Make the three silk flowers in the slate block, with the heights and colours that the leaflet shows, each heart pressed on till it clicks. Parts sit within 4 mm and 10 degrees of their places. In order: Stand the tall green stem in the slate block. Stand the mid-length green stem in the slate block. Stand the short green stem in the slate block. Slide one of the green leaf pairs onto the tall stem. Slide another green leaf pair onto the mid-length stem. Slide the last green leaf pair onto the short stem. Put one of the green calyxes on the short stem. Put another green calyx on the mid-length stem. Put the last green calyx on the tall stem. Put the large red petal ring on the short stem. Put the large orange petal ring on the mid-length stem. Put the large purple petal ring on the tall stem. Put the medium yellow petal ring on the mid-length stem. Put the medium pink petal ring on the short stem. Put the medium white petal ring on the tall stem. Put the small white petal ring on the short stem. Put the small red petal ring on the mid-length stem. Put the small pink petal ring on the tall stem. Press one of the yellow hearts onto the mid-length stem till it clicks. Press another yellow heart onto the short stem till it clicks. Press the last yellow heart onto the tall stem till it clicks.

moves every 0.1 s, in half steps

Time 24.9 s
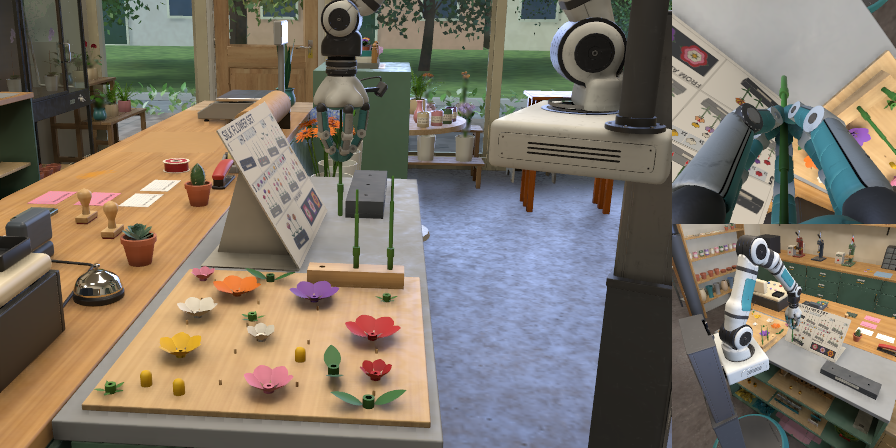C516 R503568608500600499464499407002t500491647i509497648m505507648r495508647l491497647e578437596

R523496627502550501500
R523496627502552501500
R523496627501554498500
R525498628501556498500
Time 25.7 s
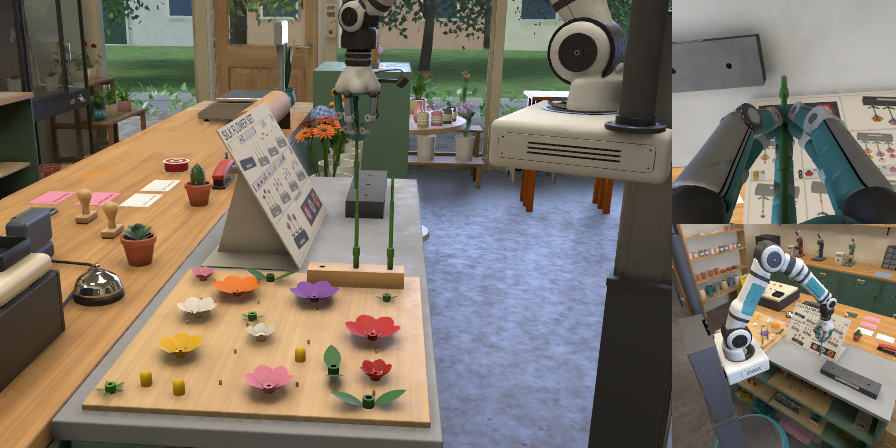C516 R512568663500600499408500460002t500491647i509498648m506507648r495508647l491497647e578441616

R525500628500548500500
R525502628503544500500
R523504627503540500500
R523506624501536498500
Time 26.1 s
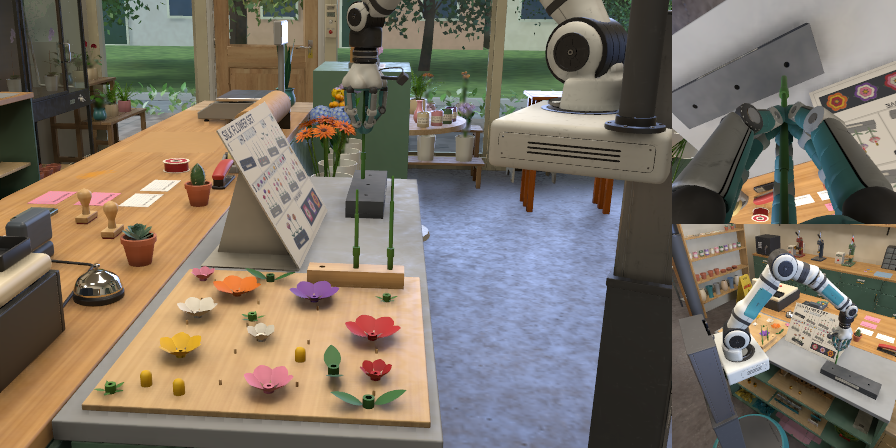C516 R517569691500600499400500492002t500491647i509498648m506507648r495508647l491498648e576447629

R521508617502530501500
R521510604502524501500
R516510575503516500500
R509510546503508500500
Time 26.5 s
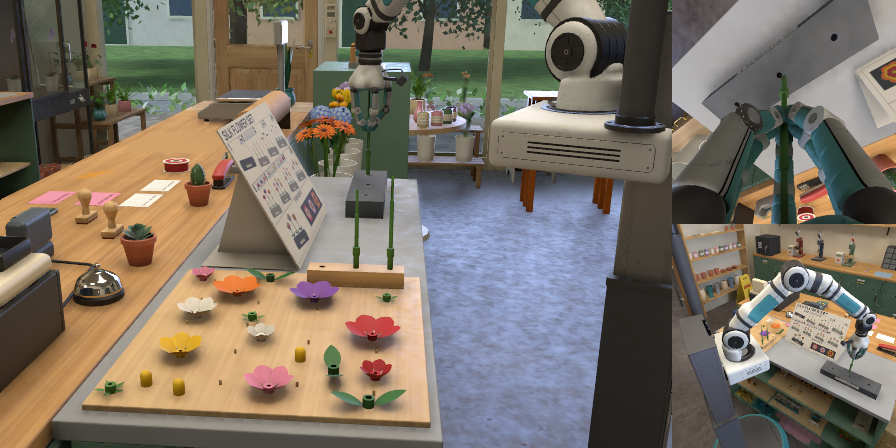C516 R521571710500600499400500507002t500491647i509498648m506507648r495508647l491498648e575456641

R505506519
hold
hold
hold
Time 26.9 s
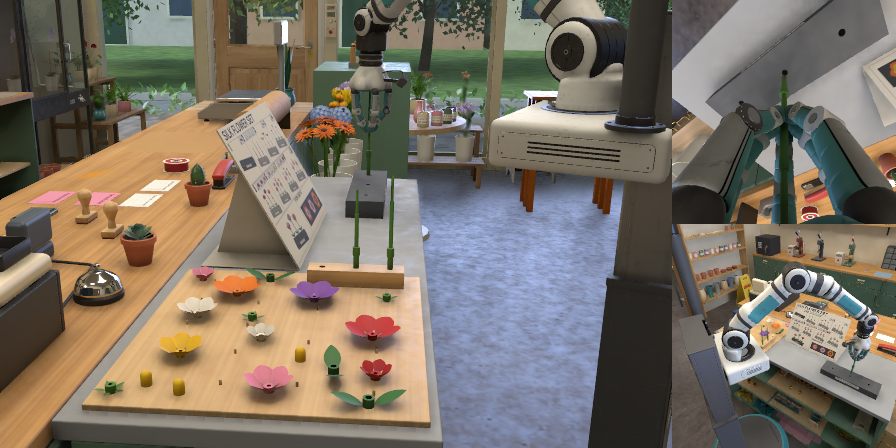C516 R521572712500600500400500508002t500491647i509498648m506507648r495508647l491498648e575457643

hold
hold
R501496498
R503496497
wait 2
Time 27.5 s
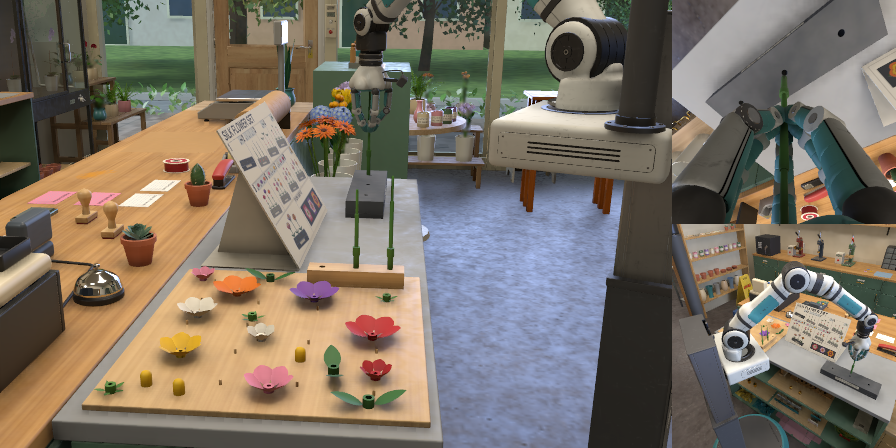C516 R521572712500600500400500508002t500491647i509498648m506507648r495508647l491498648e575457642

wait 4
R501504498
R501510498
R501516498
R503518497t500508495m491486489l513507491
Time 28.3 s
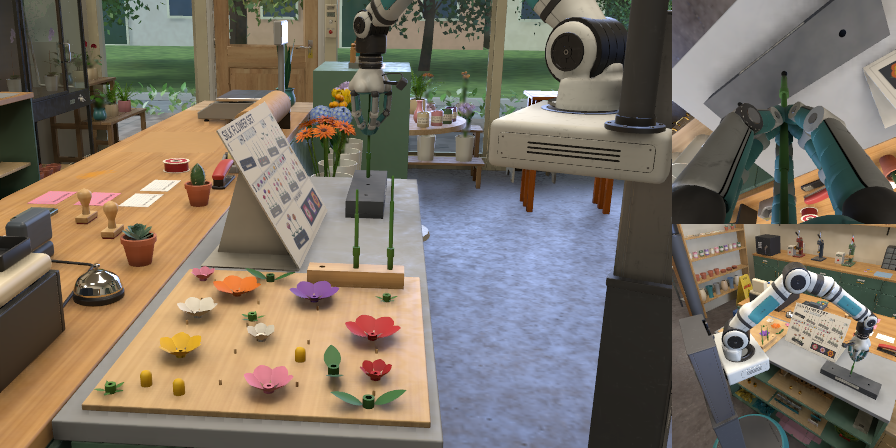C516 R521574712500600500400500508002t500491647i509498648m506507648r495508647l491498648e574458643

R503516497
R501512498
R503512500
R503512500
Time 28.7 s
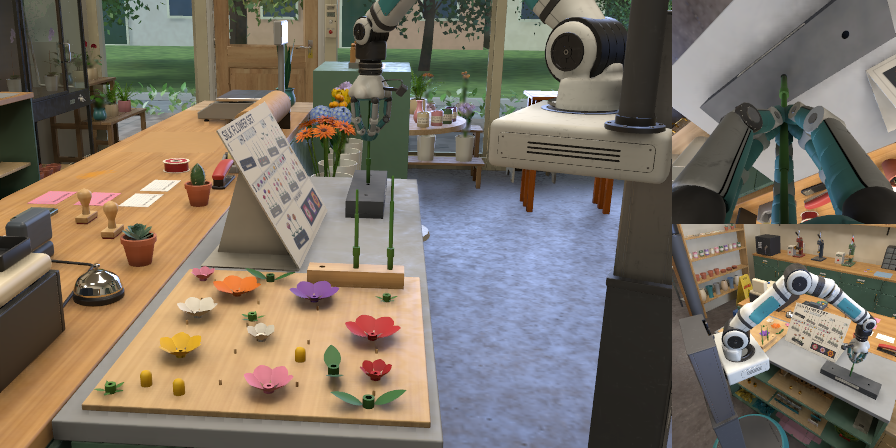C516 R521578712500600500400500508002t500491647i509498648m505507648r495508647l491498647e573459644

R501516498
R501520498
R501522498
R503522500
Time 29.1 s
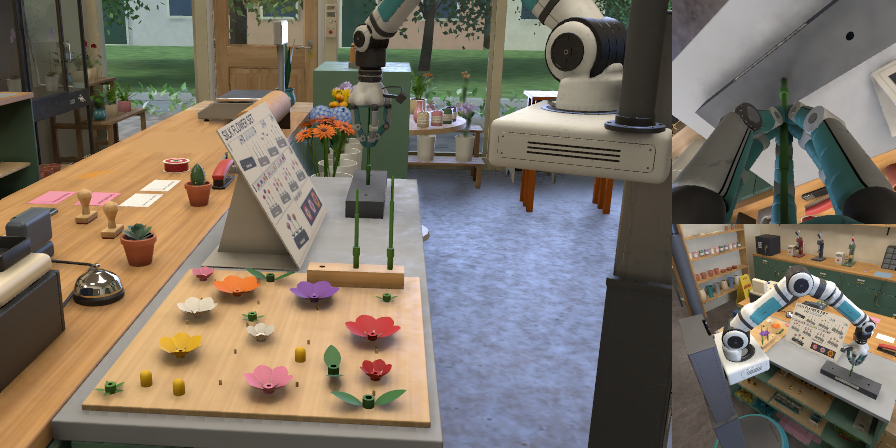C516 R521582712500600500400500508002t500491647i509498648m505507648r495508647l491498647e572461645

R503518500
R501514498
R501508498
hold
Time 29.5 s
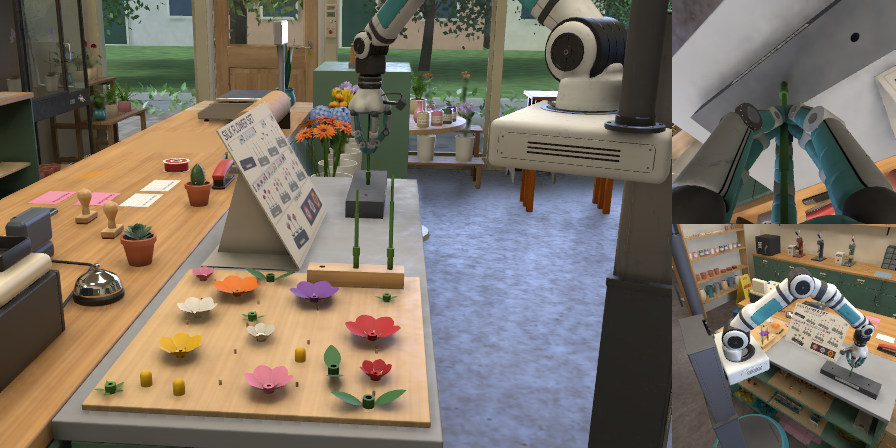C516 R521586712500600500400500508002t500491647i509498648m505507648r495508647l491498647e572463646

hold
Rt500504498i492503495m495493495r504494496l507503496
Rt500499500i499500500m500499500r500499500l501500500
R501498498i501500500m500501500r500501500l499500500
R501496498r500501500
R501496498t500499499i501500499m500500499r500501499l499500499
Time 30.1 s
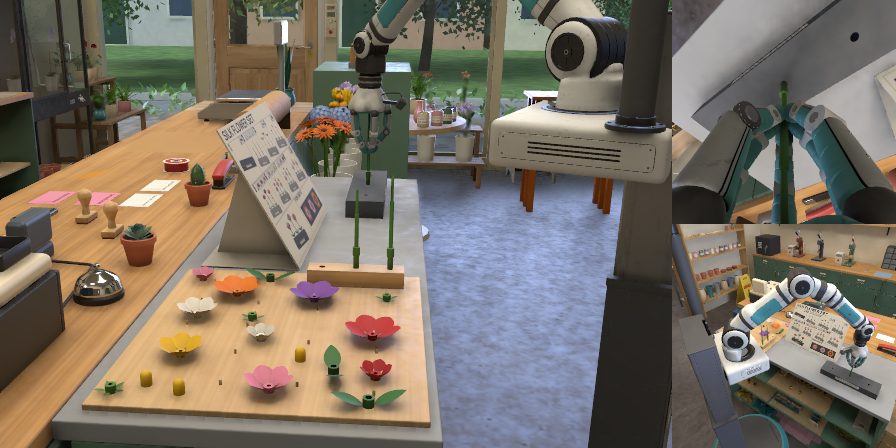C516 R521585712500600500400500508006t500489647i511497648m506509648r494509648l490497648e572463646

R503494500m501501499r499501499l499500499
Rt500495500i505498499m503504499r497504499l495498499
Rt500492500i507497499m506508498r495506499l492497499
Rm504506499
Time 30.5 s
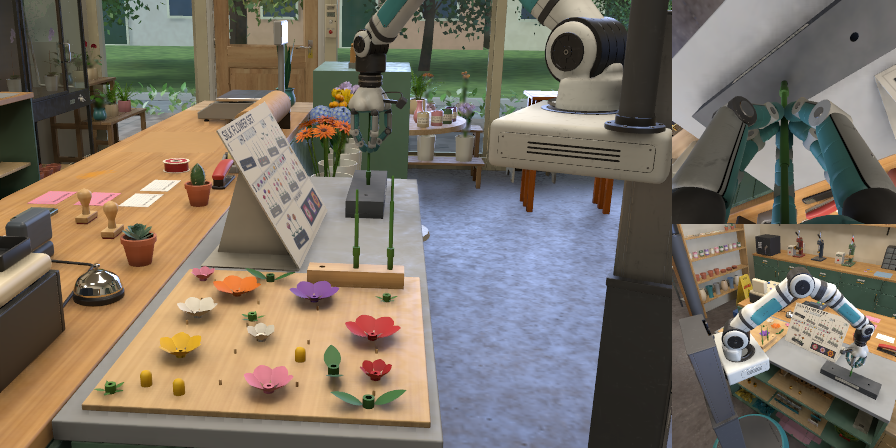C516 R521585712500600500400500508013t500485647i514496647m509512647r492512647l486496647e572463646

R501498498t500497500l496498500
Rm501501501
hold
hold
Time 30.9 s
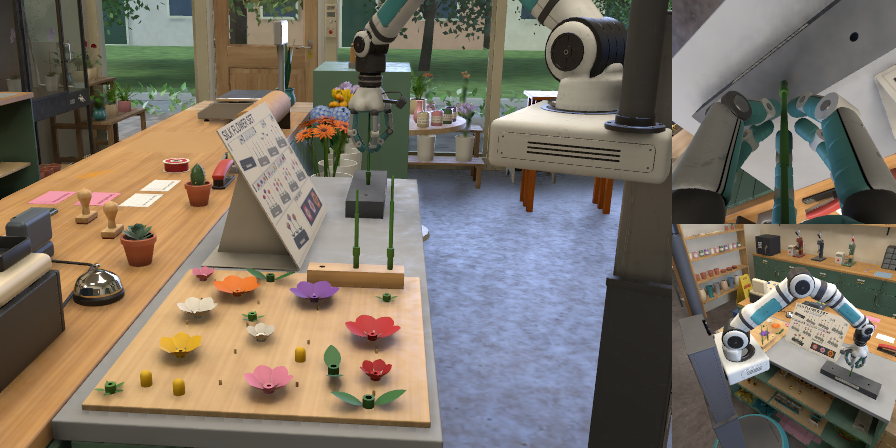C516 R521585712500600500400500508022t500482647i518494647m511515647r489515646l482494647e572462646

R501480498
R501458498
R503430500
R504408498
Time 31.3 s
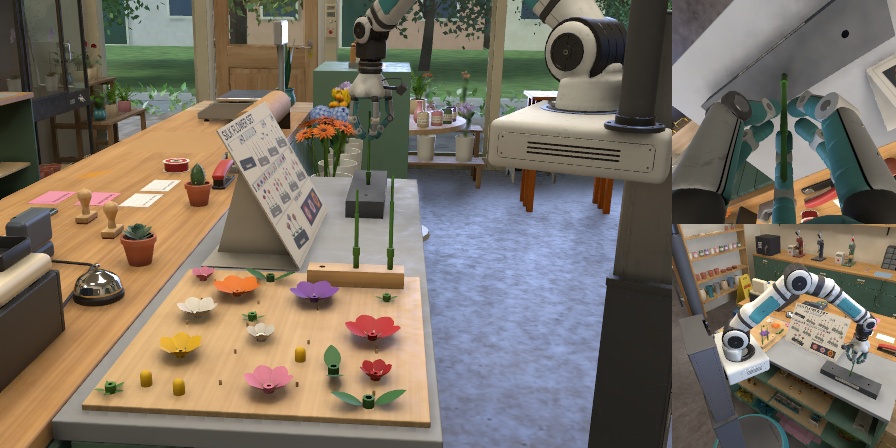C516 R521574712500600500400500508022t500482647i518494647m511515647r489515646l482494647e574459643

R501400498
R501406498
R501430496
R502456488
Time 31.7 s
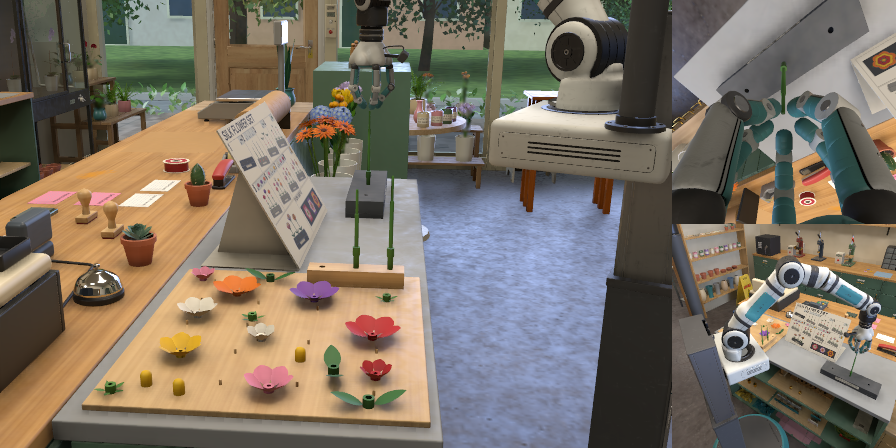C516 R521556711500600500400500508022t500482647i518494647m511515647r489515646l482494647e578452638

R503476461498496499500
R504484431500492500500
R502486399500486500500
R504488377500482500500
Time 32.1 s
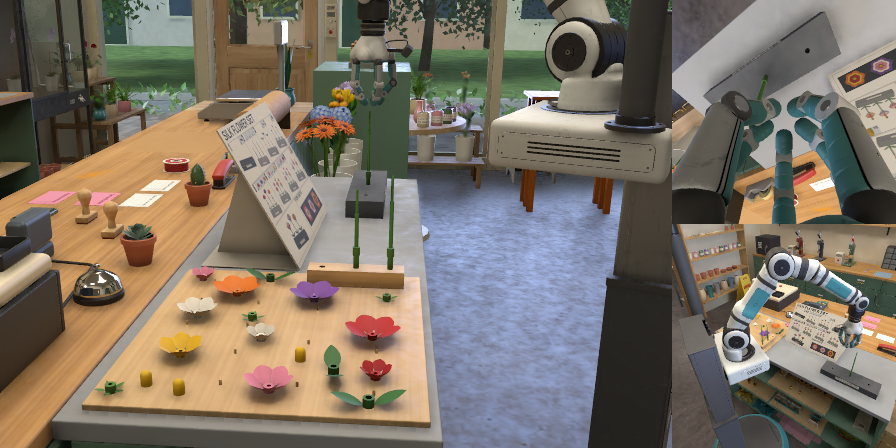C516 R521553694500600500400500500022t500482647i518494647m511515647r489515646l482494647e581445629

R504492369500478500500
R503496366497474500500
R504498369497470500500
R504498369498470499500
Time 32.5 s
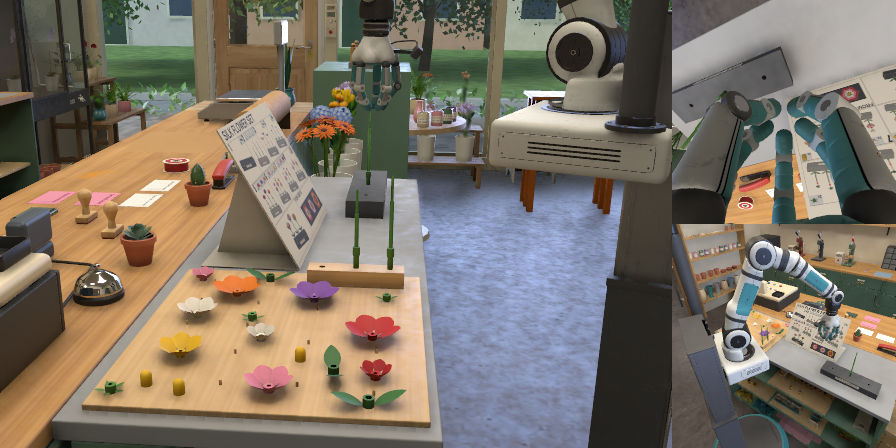C516 R522553666500600501402500480022t500482647i518494647m511515647r489515646l482494647e588436613

R505498367498468499500
R505500367497466500500
R504500369499464502500
R504500369499464502500
